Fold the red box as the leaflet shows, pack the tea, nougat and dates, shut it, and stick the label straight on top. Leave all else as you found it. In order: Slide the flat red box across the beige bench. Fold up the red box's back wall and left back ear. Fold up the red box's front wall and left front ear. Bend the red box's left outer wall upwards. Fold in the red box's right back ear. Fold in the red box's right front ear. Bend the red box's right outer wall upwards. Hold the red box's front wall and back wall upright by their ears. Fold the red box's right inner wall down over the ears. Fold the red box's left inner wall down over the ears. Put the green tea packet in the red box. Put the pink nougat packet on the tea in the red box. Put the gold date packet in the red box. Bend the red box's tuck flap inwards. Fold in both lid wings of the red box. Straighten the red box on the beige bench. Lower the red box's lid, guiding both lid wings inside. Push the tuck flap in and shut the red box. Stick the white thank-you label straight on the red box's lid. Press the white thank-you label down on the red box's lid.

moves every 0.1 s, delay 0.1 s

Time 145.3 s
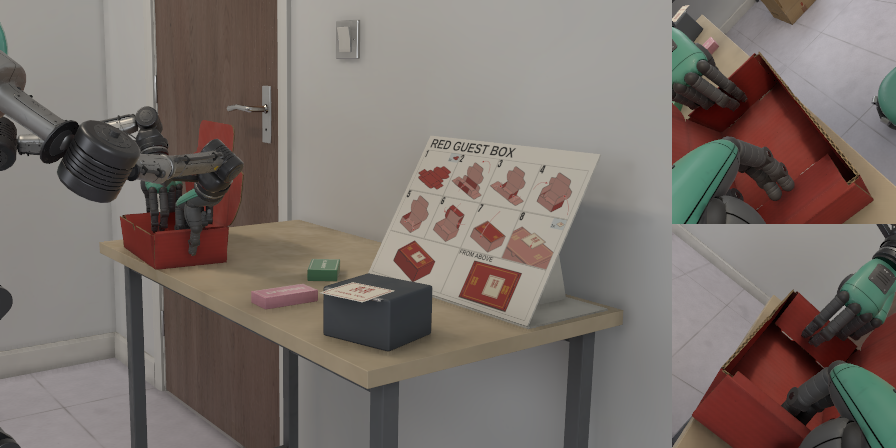C510 R430590671494599513447486584004t516533624i524552625m507552623r490544555l478542551e415537571 L403586717494599514458484589048t515485625i524422625m507422626r490460566l479461559e318545721

Lm499500500
hold
L500502501t500497500i500503500m499501500
L500504500503500501500t500495500i500505500
L500506499505500503500t500495500i501500500
L501507498505500503500t500495500i500498500
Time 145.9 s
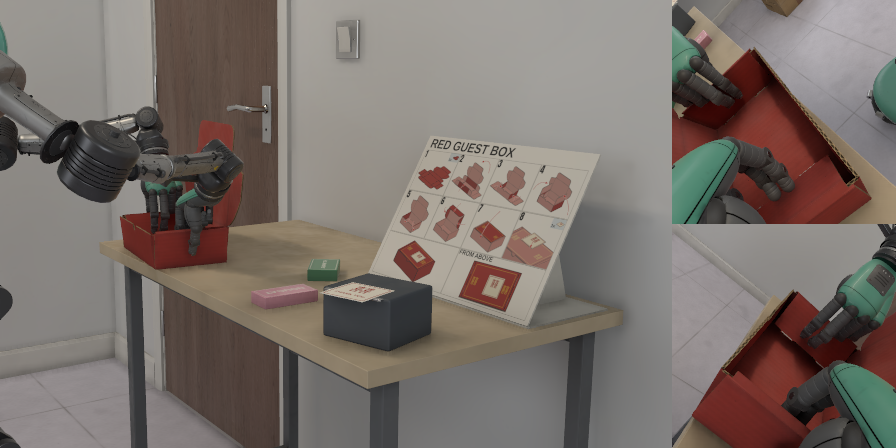C510 R430590671494599513447486584004t516533624i524552625m507552623r490544555l478542551e415537571 L403587717492598518458480589043t515481625i523424625m506422626r490460566l479461559e319544721

L501508499504500502500t500496500
Rt502519493i498493497 L501508500503500501500t500495500i500499500
L500507501t500493499i500504500m500504499
L500506502t500493498m500505499r500500499l500500499
L500504502499500500500t501491498i500506500m500506499r500500498l500499498
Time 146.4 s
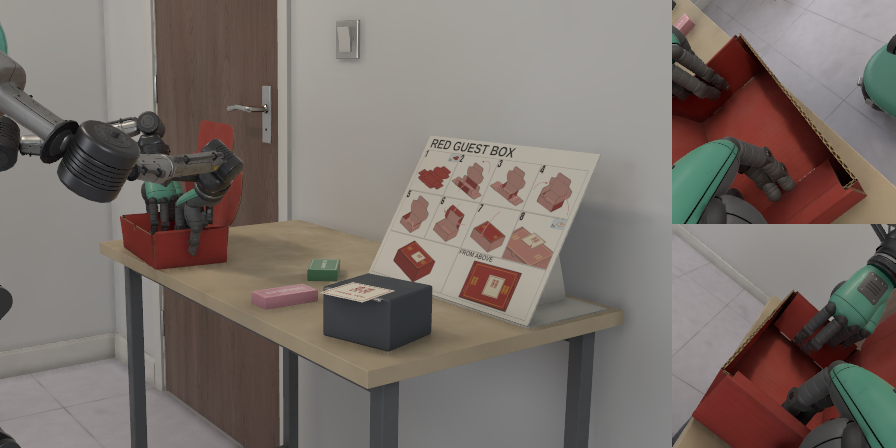C510 R430590671495599513447486584004t516533624i524552625m507552623r490544555l478542551e415537571 L403590717489597524459474587039t515477625i524423625m506423626r490460566l479461559e320545720

L500502502498500500500t501491498m500505499r500500497
L500501503t501490498i499505499m500505499l500500498
L499501503499500499500t501489498i499505499m500505499r500499498
L499501503499500499500t501489498i499506499m500505499e497498504
L500501503t501489497i500506499m500505499l500499499
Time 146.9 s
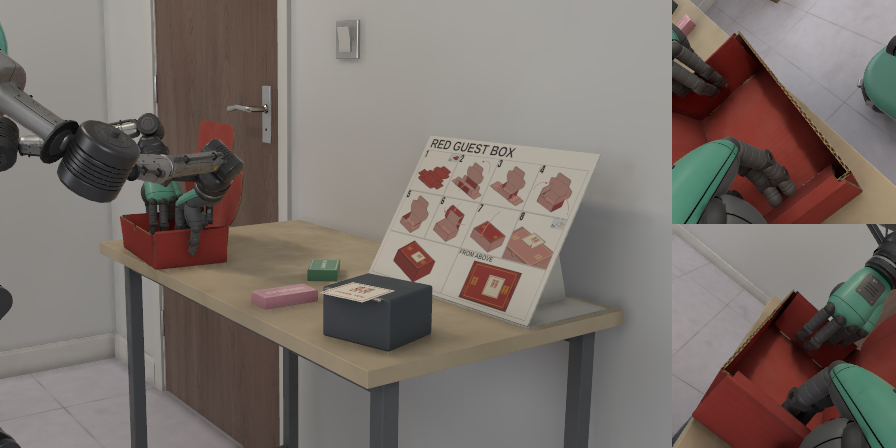C510 R430590671495599513447486584004t516533624i524552625m507552623r490544555l478542551e415537571 L402590718490597522459476588027t515471623i523429625m506429625r490459562l478461557e318545721

L500501503499500500500t501488497i500506499m500505499r500500499
L500501502498500499500t501488497i500506499m500505499l501499499
L500501502497500499500t501488497i499506499m500505499
L500500502497500499500t501486496i499507499m500505499r500500499
L500500501496500499500t501485496m500505499l500500499
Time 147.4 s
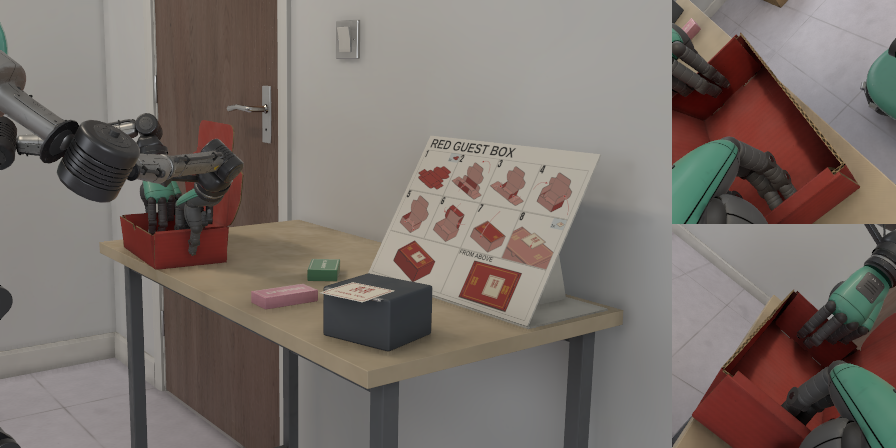C510 R430590671495599513447486584004t516533624i524552625m507552623r490544555l478542551e415537571 L402590719491598519458479588018t515467623i523433624m506434624r490459561l479460555e318544721

L500500501496500498500t502483495i500506499m500505499
L501500501496500498500t502481494i500507498m500505499r500500499l500500499
L501500500497500499500t502480493i500507498m500506499
L501501499497500500500t502479492i499508498m500507498
L501501499t502478491i499509497r500500499l500500499
